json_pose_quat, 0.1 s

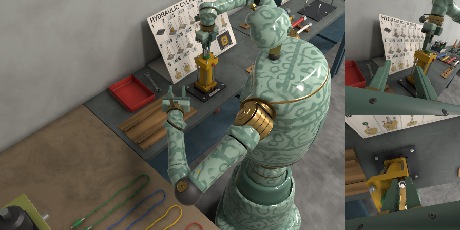R 421 -276 211, 0 0 -100, -38 -92 0, 12. L 434 52 235, 35 -94 -3, -94 -35 0, 44. Base. Camera -29 1064 1271, 30 -61 -73, -92 -40 -4
{"right": {"position": [0.421, -0.276, 0.211], "rotation": [0.001, -0.981, 0.195, 0.001], "gripper": 0.012}, "left": {"position": [0.434, 0.052, 0.235], "rotation": [0.395, 0.591, -0.409, 0.572], "gripper": 0.044}, "base": [0.000, 0.000, 0.000]}

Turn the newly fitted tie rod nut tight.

{"right": {"position": [0.420, -0.276, 0.210], "rotation": [0.001, -0.955, 0.296, 0.001], "gripper": 0.000}}
